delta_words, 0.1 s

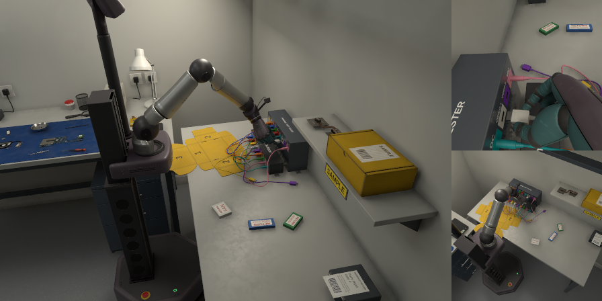R 216 845 1431, 64 76 11, -3 16 -99, 9, tips 17 29 125, 16 61 125, 6 45 64, -10 43 58, -21 41 52. Base. Camera 1819, -2 53 85, 100 4 0

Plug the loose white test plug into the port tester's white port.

R right 4 up 2 away 2 ccw 1 tipleft 1 close 9t500506499i500494499m500500500r500500500l500500500
